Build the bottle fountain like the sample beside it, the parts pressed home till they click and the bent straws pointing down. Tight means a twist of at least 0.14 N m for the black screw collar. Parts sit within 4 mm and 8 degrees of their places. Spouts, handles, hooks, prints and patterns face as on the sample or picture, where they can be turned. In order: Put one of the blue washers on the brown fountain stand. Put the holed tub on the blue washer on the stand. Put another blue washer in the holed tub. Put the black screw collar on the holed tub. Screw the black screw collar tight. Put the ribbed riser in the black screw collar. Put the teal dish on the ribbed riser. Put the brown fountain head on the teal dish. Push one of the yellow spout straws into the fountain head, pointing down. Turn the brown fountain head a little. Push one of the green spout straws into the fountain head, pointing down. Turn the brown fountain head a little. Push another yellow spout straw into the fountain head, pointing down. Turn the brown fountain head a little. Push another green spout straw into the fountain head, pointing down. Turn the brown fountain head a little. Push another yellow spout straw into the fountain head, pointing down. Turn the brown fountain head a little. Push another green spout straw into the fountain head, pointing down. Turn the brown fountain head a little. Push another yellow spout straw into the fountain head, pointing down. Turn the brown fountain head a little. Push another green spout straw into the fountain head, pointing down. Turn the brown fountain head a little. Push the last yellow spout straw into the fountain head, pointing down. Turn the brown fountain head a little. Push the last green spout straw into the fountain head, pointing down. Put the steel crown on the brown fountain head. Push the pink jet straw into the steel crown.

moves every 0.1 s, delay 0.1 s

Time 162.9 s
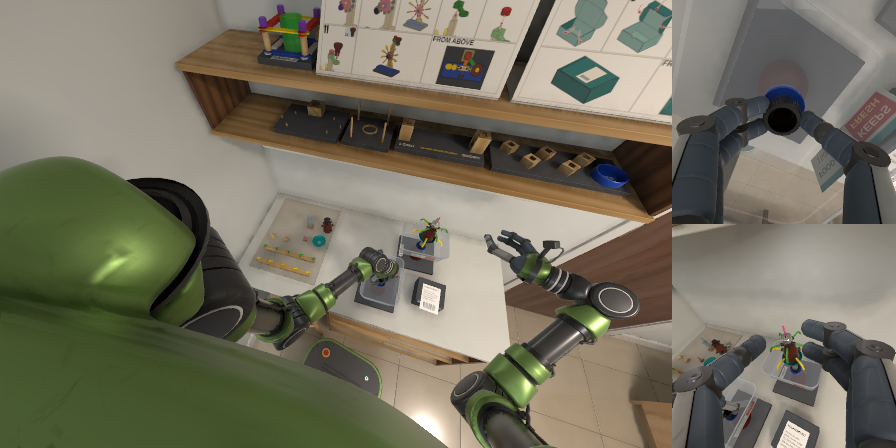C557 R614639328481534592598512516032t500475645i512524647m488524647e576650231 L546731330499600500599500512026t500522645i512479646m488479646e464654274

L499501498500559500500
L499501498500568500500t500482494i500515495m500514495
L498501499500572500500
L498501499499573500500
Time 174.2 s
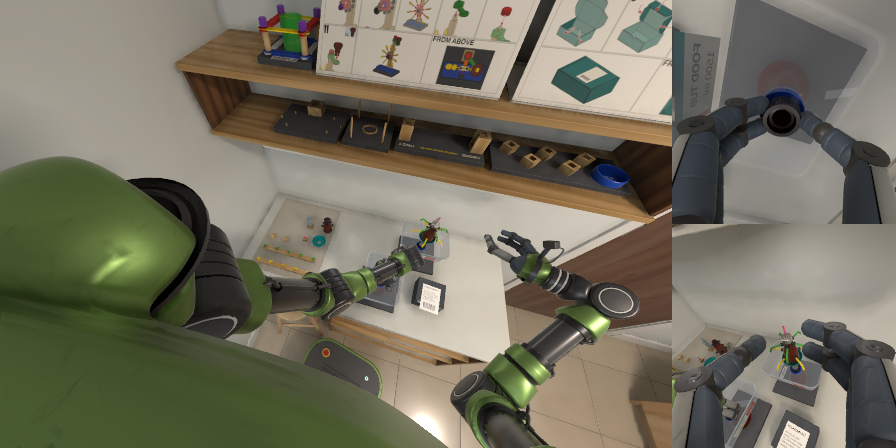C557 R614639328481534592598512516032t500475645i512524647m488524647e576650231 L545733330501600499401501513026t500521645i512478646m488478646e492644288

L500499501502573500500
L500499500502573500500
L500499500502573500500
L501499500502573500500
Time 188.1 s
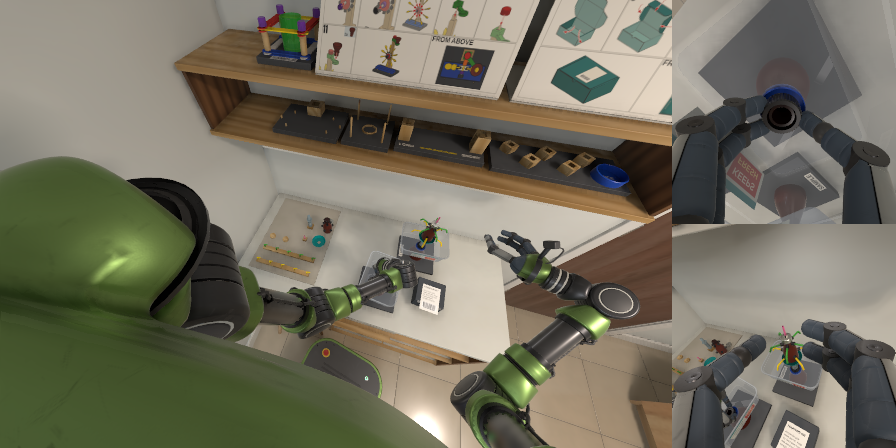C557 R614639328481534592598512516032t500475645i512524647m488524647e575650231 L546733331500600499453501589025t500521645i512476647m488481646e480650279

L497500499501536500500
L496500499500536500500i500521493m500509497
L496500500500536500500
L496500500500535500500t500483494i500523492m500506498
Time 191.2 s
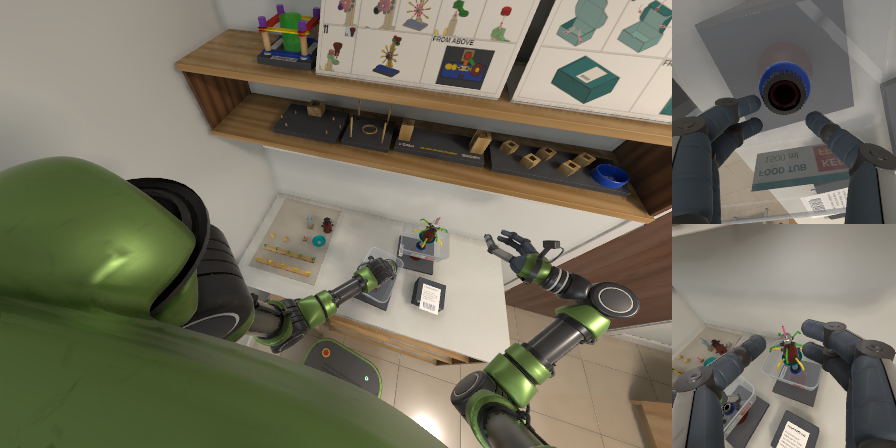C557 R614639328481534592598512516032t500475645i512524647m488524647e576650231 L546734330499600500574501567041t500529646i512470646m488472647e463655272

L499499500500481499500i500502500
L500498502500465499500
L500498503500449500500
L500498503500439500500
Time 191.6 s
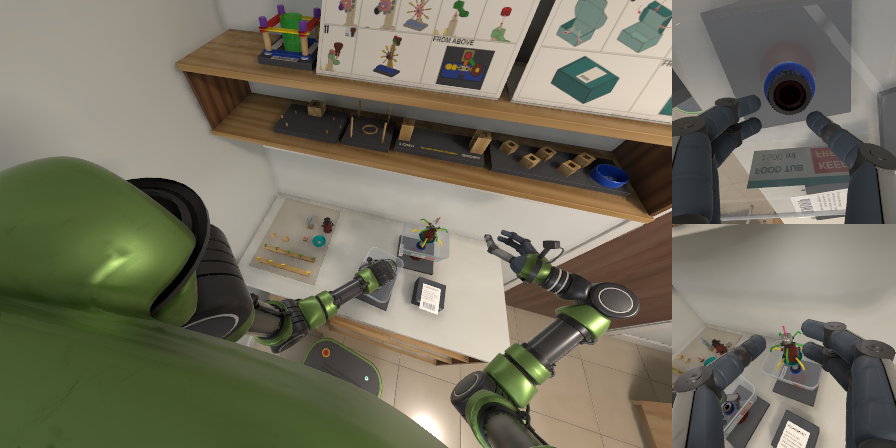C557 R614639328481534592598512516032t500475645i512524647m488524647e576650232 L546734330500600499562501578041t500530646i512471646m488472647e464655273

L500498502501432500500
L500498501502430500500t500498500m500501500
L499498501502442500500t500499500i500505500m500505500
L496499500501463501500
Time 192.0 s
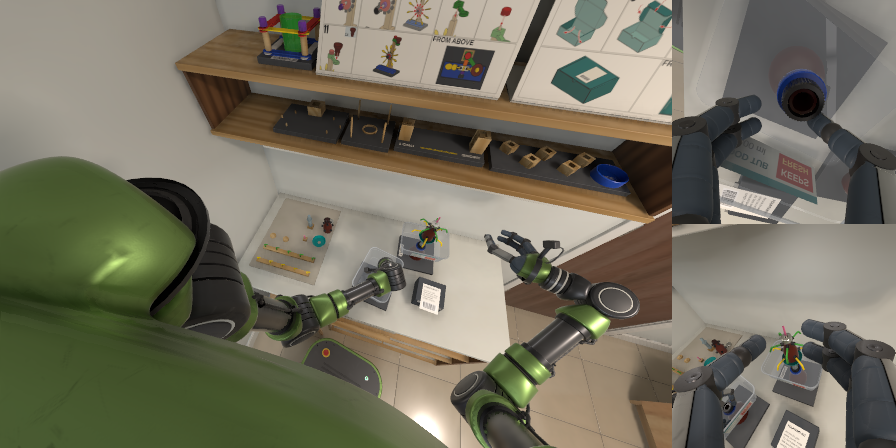C557 R614639328481534592598512516032t500475645i512524647m488524647e576650231 L547733330501600499497501600042t500531646i512471646m488472647e472653276

Lt500498499m500505500
Li500505500m500505500
Li500504500m500505500
Li500504500m500505500
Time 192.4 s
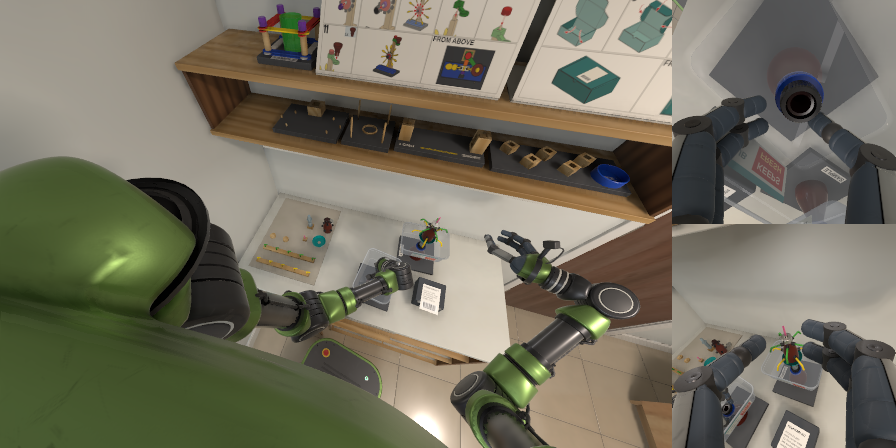C557 R614639328481534592598512516032t500475645i512524647m488524647e575650231 L546733331501600500466500594036t500531646i512476646m488479647e477652277

L498500498t500499500i500504500m500505500
Li500504500m500505500
Li500504500m500505500
Li500504500m500505500
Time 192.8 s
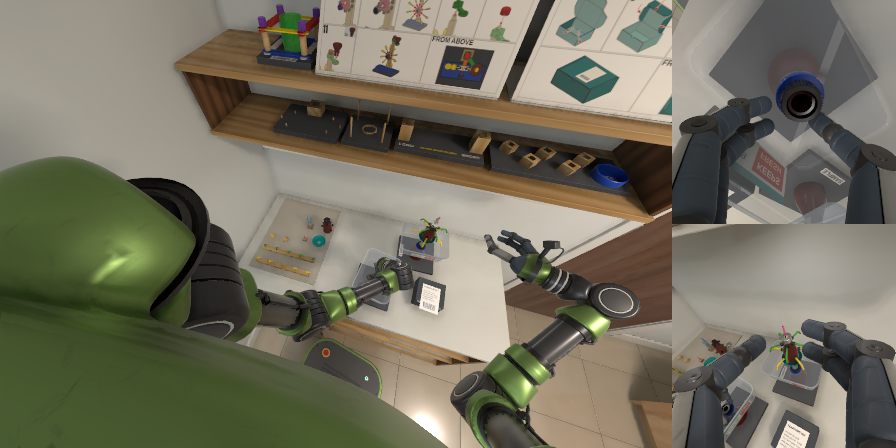C557 R614639328481534592598512516032t500475645i512524647m488524647e575650231 L546733331500600500465500594031t500532646i512481646m488485647e477652278

Li500504500m500505500
Li500504500m500505500
Li500504500m500505500
Li500504500m500505500
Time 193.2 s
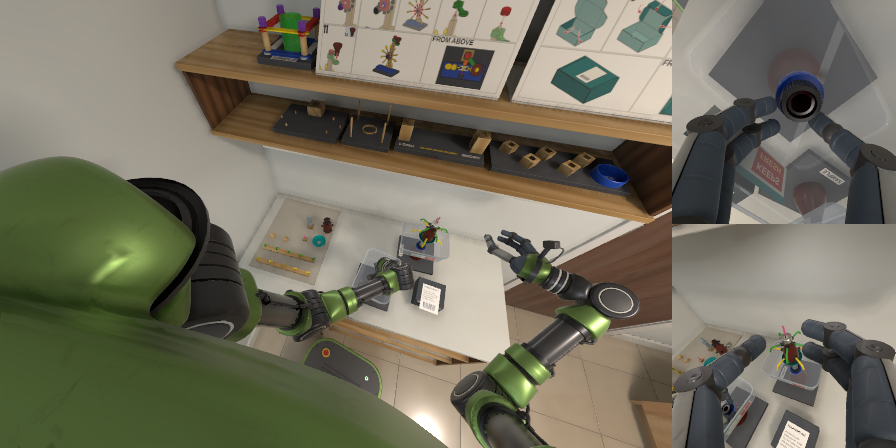C557 R614639328481534592598512516032t500475645i512524647m488524647e575650231 L546733331500600500465500594026t500531646i512486646m488491647e477652278

Li500505500m500504500
Li500505500
Li500505500
Lt500494499i500503499m500503499
Lt500486496i500508496m500508496
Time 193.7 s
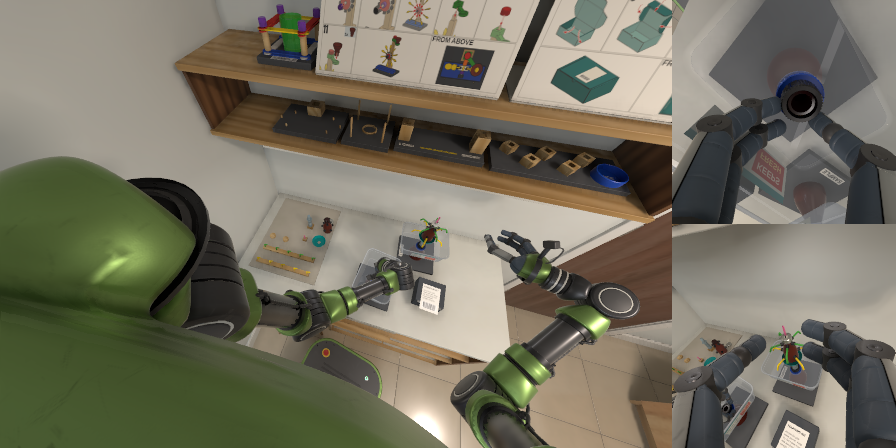C557 R614639328481534592598512516032t500475645i512524647m488524647e575650231 L546733331500600500465500594021t500532646i512490647m488496647e477652278

Lt500479493i500513493m500513493
L498500498500507500500t500479493i500514493m500512493
L498499497500518500500i500515493m500508496
L498499497500528500500i500516493
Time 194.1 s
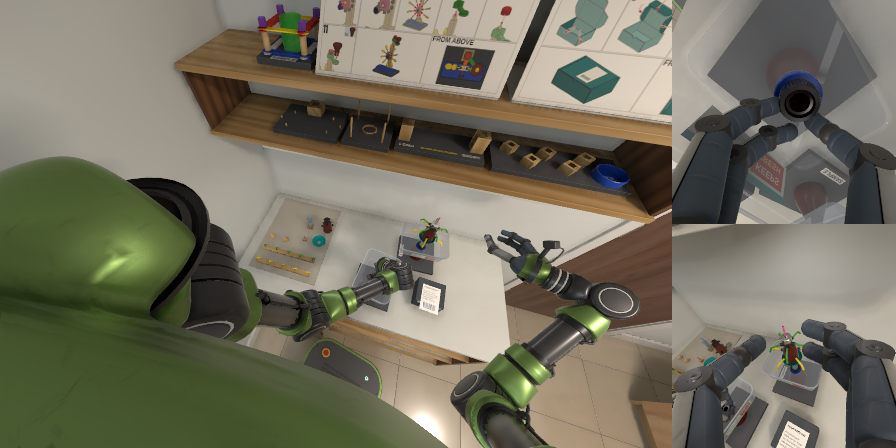C557 R614639328481534592598512516032t500475645i512524647m488524647e575650231 L546733331500600500468500595011t500527645i512490647m488508640e477652277

L498499497500534500500t500484495i500518492
L498500498500536500500i500519491m500501500
L497500499500536500500t500487496i500517493m500502500
L497500501500536499500i500518493
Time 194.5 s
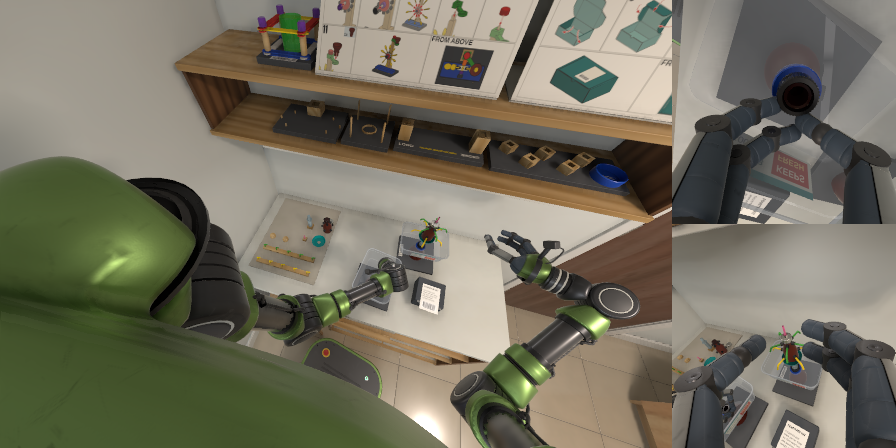C557 R614639328481534592598512516032t500475645i512524647m488524647e575650232 L546733331500600500503500600001t500518642i512490647m488509640e472653276

L497500502500537499500t500491497m500504499
L498499503500537499500t500492497i500517493m500505498
L499499502501537499500t500492497
L500499502501537499500t500492497i500515494
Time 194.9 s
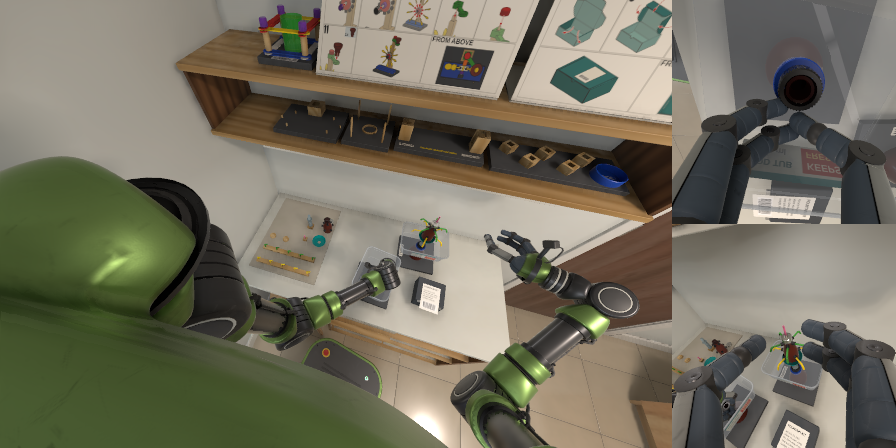C557 R614639329481534592598512516032t500475645i512524647m488524647e576650232 L546734330500600499541501591000t500513641i512496645m488508642e467654274

L501498502501531499500t500492497m500502498
L501498503501520499500t500491497
Li500512494
hold
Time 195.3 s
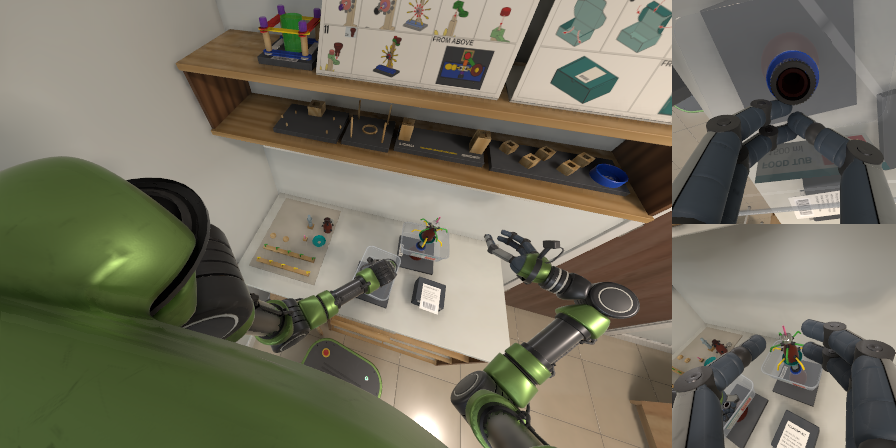C557 R614639329481534592598512516032t500475645i512524647m488524647e576650232 L546734330499600499567501575000t500512641i512499645m488506642e464655273

Lt500497499i500508496m500501500
Lt500503501i500504498m500497502
L499500500500500500500t500509503i500500501m500492504
Li500501500
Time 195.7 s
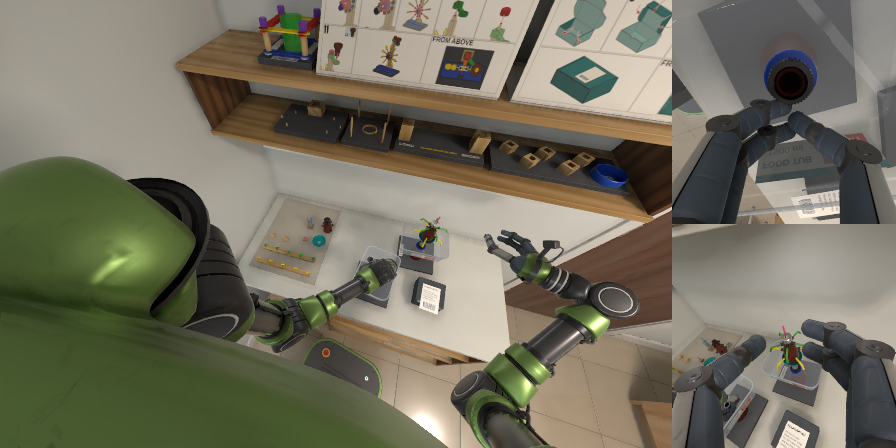C557 R614639329481534592598512516032t500475645i512524647m488524647e576650232 L546734330499600500568501574000t500513642i512497646m488505643e464655273

hold
Lt500501501m500499501
hold
Lt500497499i500503499m500502499
Lt500491496i500508496m500507496
Lt500484493i500513493m500512493
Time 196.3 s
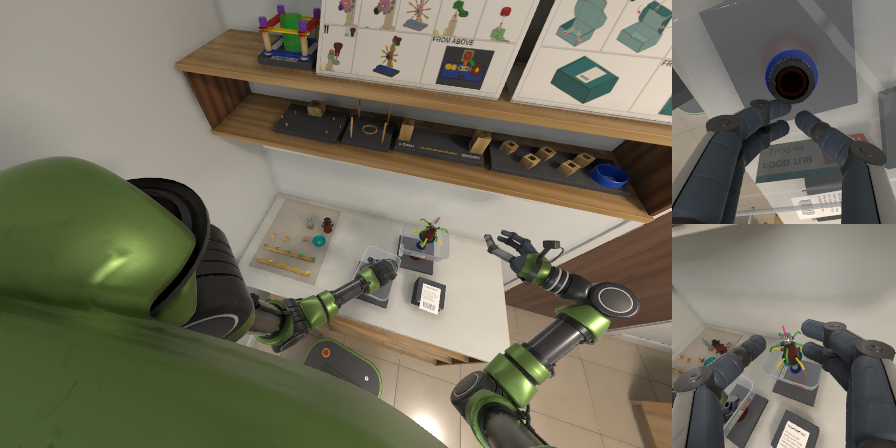C557 R614639328481534592598512516032t500475645i512524647m488524647e576650232 L546734330499600499567501574003t500519645i512498646m488499646e464654273

Lt500487494
Lm500507497
Lt500499500i500506497m500503499
L500497502t500505502i500501500m500498501
L501495501t500510504i500497502m500494503
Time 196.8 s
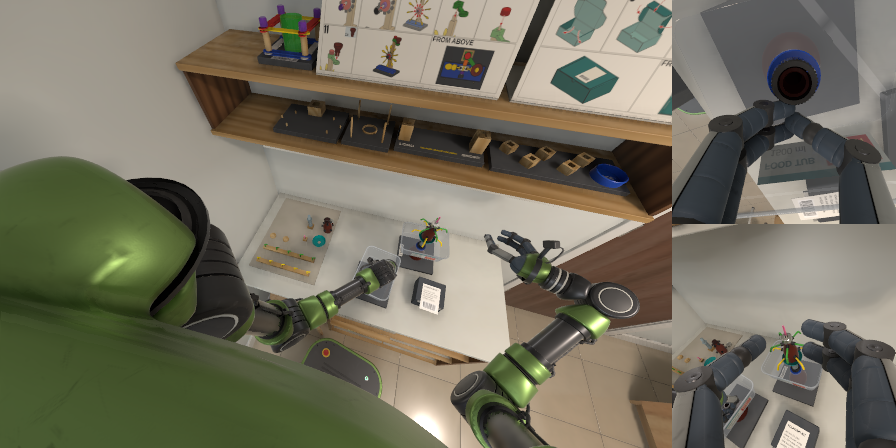C557 R614639328481534592598512516032t500475645i512524647m488524647e576650232 L546734329499600499567502574000t500510641i512501644m488503643e464655273

L501491500i500498501m500495502
L501484498t500504502m500497501
L500480495500498499500t500497499i500504498m500503499
L499480489500492499500t500493498i500506497m500505498
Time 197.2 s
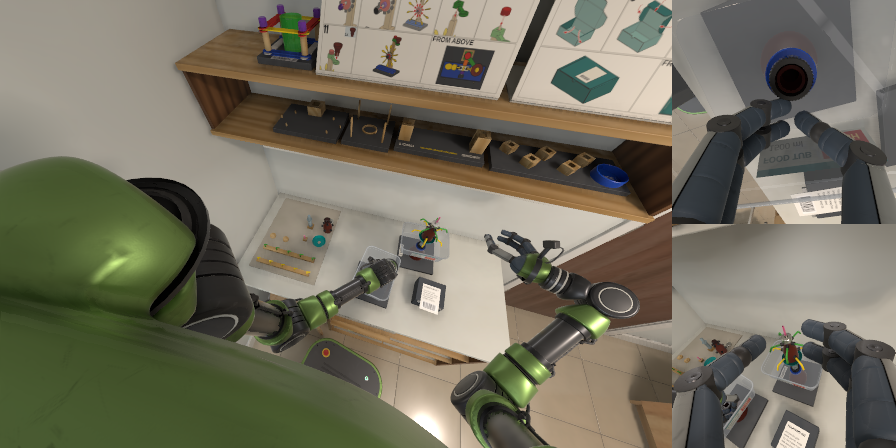C557 R614639328481534592598512516032t500475645i512524647m488524647e576650232 L546732329499600499567501574003t500519645i512498646m488499645e464655272

L496483483500486499500t500495498m500504498
L495487479500482499500t500503502i500495502m500495502
L495490479501481499500t500501503
L497492482501484499500t500500502
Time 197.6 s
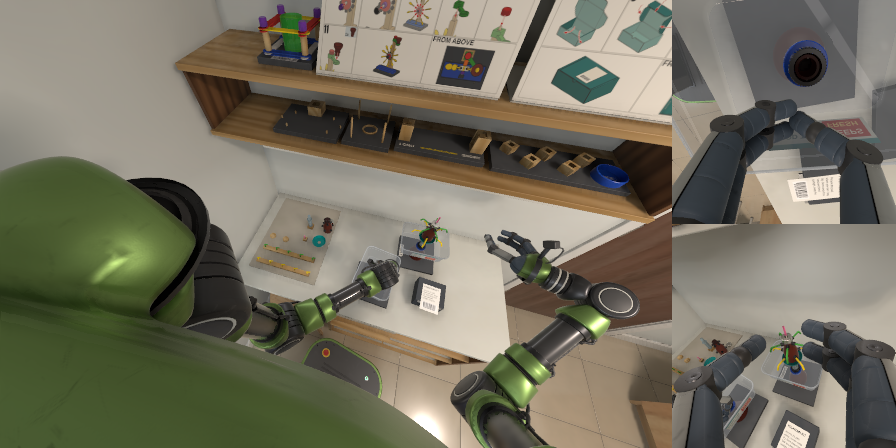C557 R614639328481534592598512516032t500475645i512524647m488524647e576650232 L546726325500600499558501582000t500514643i512502644m488502644e461655270

L500495486501488499500t500497501
L503497492500491500500t500495500
L505499497500492500500t500495500
L505499499500492500500t500495500
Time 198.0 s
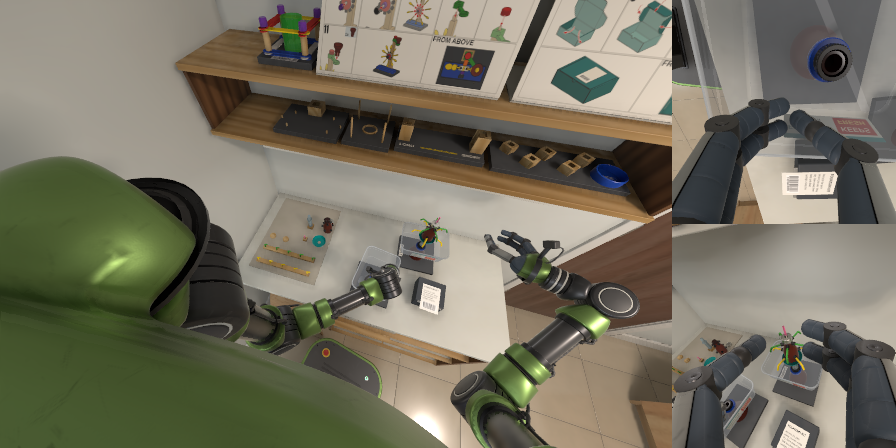C557 R614639328481534592598512516032t500475645i512524647m488524647e576650232 L546724320501600501544499590000t500513646i512496646m488497646e460655269

L504499500500492500500t500495500
L503499501500493500500t500497500
L503499501500495500500t500497498i500503499m500503499
Lt500494497i500506498m500506498
